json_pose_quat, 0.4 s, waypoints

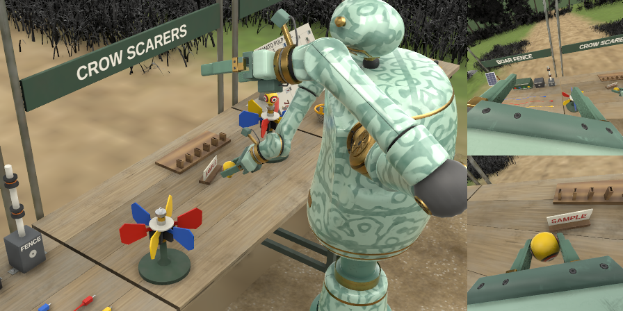R 378 -454 82, 78 -21 -59, -26 -97 0, 48. L 347 256 736, 84 -45 -32, -55 -73 -42, 110. Base. Camera 299 1385 1221, 3 -86 -51, -100 -3 0
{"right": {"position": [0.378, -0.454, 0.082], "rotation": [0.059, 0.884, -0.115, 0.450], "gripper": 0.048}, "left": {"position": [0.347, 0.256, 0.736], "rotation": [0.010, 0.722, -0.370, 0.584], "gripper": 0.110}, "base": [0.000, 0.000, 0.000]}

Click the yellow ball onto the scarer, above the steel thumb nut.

{"right": {"position": [0.408, -0.328, 0.158], "rotation": [-0.018, 0.890, 0.037, 0.454], "gripper": 0.038}, "left": {"position": [0.348, 0.257, 0.736]}}
